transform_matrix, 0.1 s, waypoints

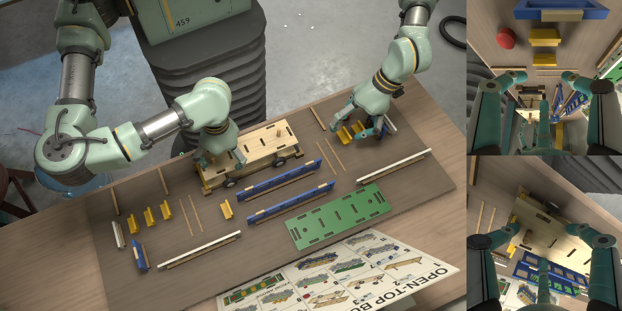R 375 -69 109, 1 -1 -100, -1 100 -1, 82, tips 0 -52 146, 42 23 147, -41 22 147. L 424 257 92, 0 -43 -90, 87 45 -21, 64, tips 0 40 147, 34 -20 147, -34 -20 147. Base. Camera 781 -131 914, -44 9 -89, 38 92 -9
right matrix: -1.000 -0.009 0.008 0.375 -0.009 1.000 -0.007 -0.069 -0.008 -0.007 -1.000 0.109; gripper: 0.082; thumb: 0.000 -0.052 0.146; index: 0.042 0.023 0.147; middle: -0.041 0.022 0.147
left matrix: -0.494 0.869 0.000 0.424 0.783 0.445 -0.433 0.257 -0.377 -0.214 -0.901 0.092; gripper: 0.064; thumb: 0.000 0.040 0.147; index: 0.034 -0.020 0.147; middle: -0.034 -0.020 0.147
base: 0.000 0.000 0.000

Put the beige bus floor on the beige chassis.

right matrix: -1.000 -0.009 0.008 0.375 -0.009 1.000 -0.008 -0.069 -0.008 -0.008 -1.000 0.110; gripper: 0.068; thumb: 0.000 -0.053 0.146; index: 0.038 0.023 0.147; middle: -0.037 0.021 0.147
left matrix: -0.490 0.872 -0.008 0.424 0.788 0.440 -0.431 0.258 -0.372 -0.217 -0.902 0.091; gripper: 0.063; index: 0.035 -0.020 0.147; middle: -0.035 -0.020 0.147
base: 0.000 0.001 0.000
